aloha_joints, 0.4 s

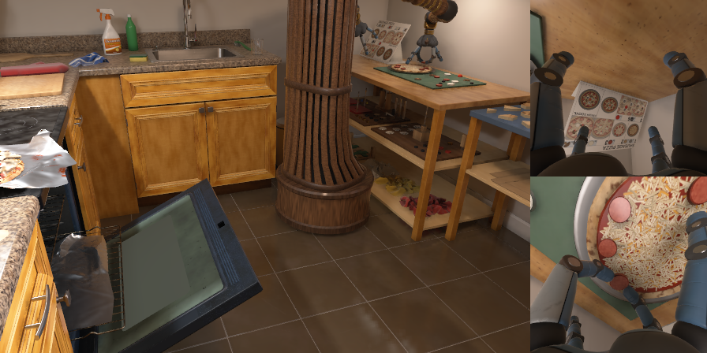R joints 22 71 -88 63 73 -83 -27, 820 -114 853, -1 0 -100, 35 94 -1, 29, tips 0 -24 163, 137 0 165, 0 25 163, -141 0 162. L joints 26 11 -24 125 -1 -99 -37, 687 303 946, 58 10 -81, -69 60 -41, 195, tips 0 110 179, 110 0 179, 0 -110 179, -110 0 179. Torso joints 368. Base. Camera -1848 -1466 1353, 61 66 -43, 74 -68 0
[0.449, 0.191, -0.411, 2.185, -0.015, -1.734, -0.640, 1.00, 0.000, 0.110, 0.179, 0.110, 0.000, 0.179, 0.000, -0.110, 0.179, -0.110, 0.000, 0.179, 0.379, 1.242, -1.542, 1.102, 1.266, -1.454, -0.472, 0.15, 0.000, -0.024, 0.163, 0.137, 0.000, 0.165, 0.000, 0.025, 0.163, -0.141, 0.000, 0.162, 0.368, 0.000, 0.000, 0.000]

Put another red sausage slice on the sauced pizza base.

[0.449, 0.191, -0.410, 2.185, -0.013, -1.733, -0.641, 1.00, 0.000, 0.110, 0.179, 0.110, 0.000, 0.179, 0.000, -0.110, 0.179, -0.110, 0.000, 0.179, 0.358, 1.214, -1.546, 1.065, 1.240, -1.418, -0.483, 0.14, 0.000, -0.023, 0.162, 0.137, 0.000, 0.165, 0.000, 0.024, 0.162, -0.140, 0.000, 0.162, 0.368, 0.000, 0.000, 0.000]
